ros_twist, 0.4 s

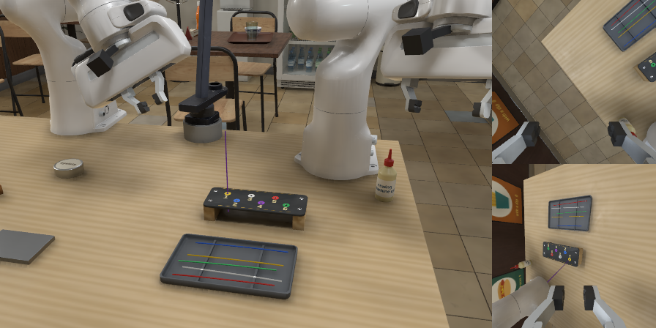R 373 104 214, 14 53 -83, 24 -84 -50, 22. L 338 549 245, 36 0 -93, -47 -87 -18, 80. Camera 973 519 431, -84 -34 -42, -38 93 -1

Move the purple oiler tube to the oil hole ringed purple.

right_twist: {linear: {x: -0.111, y: 0.109, z: -0.030}, angular: {x: -0.11, y: -0.93, z: 1.41}}
right_gripper: {position: 0.022}
left_twist: {linear: {x: 0.000, y: 0.000, z: 0.000}, angular: {x: 0.00, y: 0.00, z: 0.00}}
left_gripper: {position: 0.080}
